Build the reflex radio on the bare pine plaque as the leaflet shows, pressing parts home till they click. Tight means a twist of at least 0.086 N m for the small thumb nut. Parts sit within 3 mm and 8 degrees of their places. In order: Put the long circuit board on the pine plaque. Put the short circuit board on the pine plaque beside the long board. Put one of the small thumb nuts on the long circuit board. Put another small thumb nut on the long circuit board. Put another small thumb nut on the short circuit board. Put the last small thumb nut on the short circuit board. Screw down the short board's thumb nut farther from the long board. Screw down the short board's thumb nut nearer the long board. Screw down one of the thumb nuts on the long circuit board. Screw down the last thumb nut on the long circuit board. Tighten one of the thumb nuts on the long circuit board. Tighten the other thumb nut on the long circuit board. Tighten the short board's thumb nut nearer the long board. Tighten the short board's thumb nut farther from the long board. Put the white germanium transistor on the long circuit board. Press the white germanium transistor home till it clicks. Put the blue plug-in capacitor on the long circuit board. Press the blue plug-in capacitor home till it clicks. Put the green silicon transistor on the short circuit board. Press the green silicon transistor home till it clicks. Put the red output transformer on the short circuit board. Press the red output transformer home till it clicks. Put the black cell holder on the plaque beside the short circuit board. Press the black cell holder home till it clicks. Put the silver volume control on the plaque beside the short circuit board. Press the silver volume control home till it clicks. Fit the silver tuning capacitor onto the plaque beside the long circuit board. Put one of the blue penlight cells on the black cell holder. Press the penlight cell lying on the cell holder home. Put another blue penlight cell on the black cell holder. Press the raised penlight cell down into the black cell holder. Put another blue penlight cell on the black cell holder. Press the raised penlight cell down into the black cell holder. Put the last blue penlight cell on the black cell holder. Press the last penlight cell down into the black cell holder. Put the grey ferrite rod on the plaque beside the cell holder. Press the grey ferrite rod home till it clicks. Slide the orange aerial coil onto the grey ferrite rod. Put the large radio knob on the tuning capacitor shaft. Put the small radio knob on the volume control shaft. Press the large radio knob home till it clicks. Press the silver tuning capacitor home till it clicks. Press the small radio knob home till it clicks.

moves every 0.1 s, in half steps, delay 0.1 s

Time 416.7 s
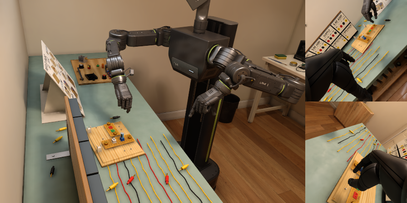C530 R484647487500600500548500412008t513525604i513554605m506536562r492534556l482533550e464597580 L559628455500600500597500523060t513511603i513412604m505464562r491467556l482467551e651607478

hold
hold
hold
hold
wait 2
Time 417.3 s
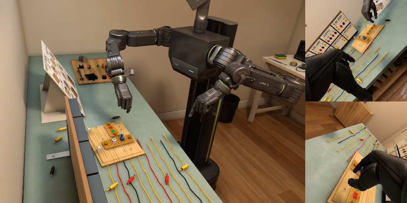C530 R484647487500600500548500412008t513525604i513554605m506536562r492534556l482533550e464597580 L559628455500600500597500522060t513511603i513412604m505464562r491467556l482467551e651607478

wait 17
R492500529500502500500t500497500i500503500
R481500556500506500500
R466502599500510500500
R454502629500514500500e459486629
R448504653500516500500
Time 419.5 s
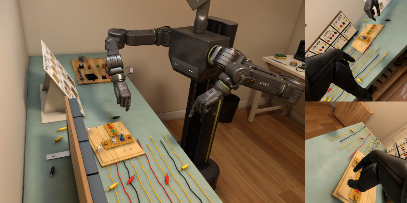C530 R481647493500600500546500411011t513522604i513557605m506536562r492534556l482533550e460597587 L559629455500600500597500522060t513511603i513412604m505464562r491467556l482467551e651607478

R444504663500516500500
R444506668500516500500
R443504670502518499500e502502673
R443506670502518499500e519500674
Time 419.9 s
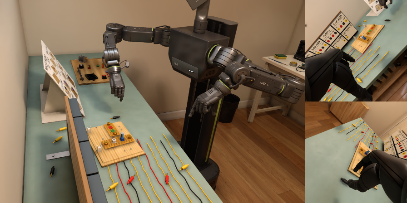C530 R473648517500600499538499407012t513522604i513557605m506536562r492534556l482533550e455595612 L559628455500600500597500522060t513511603i513412604m505464562r491467556l482467551e651607478

R443506670502518499500
R443506670502516499500
R442504671502516499500
R442504671502518499500
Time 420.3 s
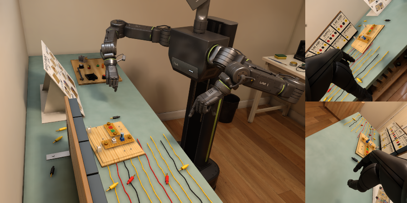C530 R463649544500600499529499404012t513522604i513557605m506536562r492534556l482533550e459596639 L559628455500600500597500522060t513511603i513412604m505464562r491467556l482467551e651607478

R442506671502518499500
R442506671502518499500
R442506671503518501500
R442504671501518502500
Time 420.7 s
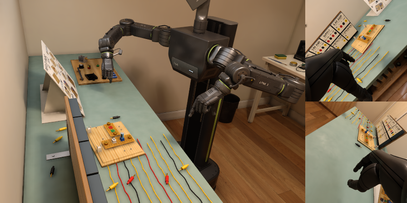C530 R453650573500600499518499402012t513522604i513557605m506536562r492534556l482533550e475598666 L559628455500600500597500522060t513511603i513412604m505464562r491467556l482467551e651607478

R442506671503518501500
R442506671500516500500e586504567
R442506671500516500500e578508555 Le500504500
R442506671500518500500
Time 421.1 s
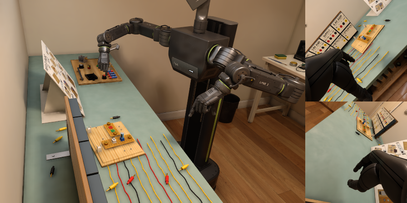C530 R444651596500600499510499400012t513522604i513557605m506536562r492534556l482533550e486598676 L559628455500600500597500522060t513511603i513412604m505464562r491467556l482467551e651607478

R443504670502518499500
R443506670503518501500
R442504671503518501500
R442504671501518502500
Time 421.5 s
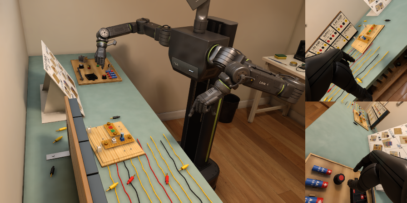C530 R435652622500600499500499400012t513522604i513557605m506536562r492534556l482533550e495599683 L559628455500600500597500522060t513511603i513412604m505464562r491467556l482467551e650607478

R442504671501518502500e503508501
R443506666501516502500
R446510658501516502500
R456522629503514501500
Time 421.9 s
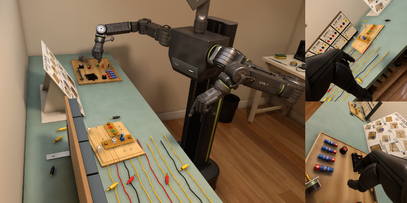C530 R426653649500600499491499400012t513522604i513557605m506536562r492534556l482533550e497600684 L559628455500600500597500522060t513511603i513412604m505464562r491467556l482467551e650607478

R469530596503510501500
R482528558503506501500
hold
hold
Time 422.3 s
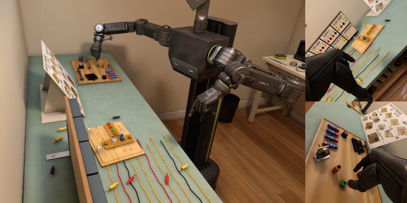C530 R420657666500600499484499401012t513522604i513557605m506536562r492534556l482533550e492600681 L559628455500600500597500522060t513511603i513412604m505464562r491467556l482467551e650607478

hold
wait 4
R502498499
R503500496
hold
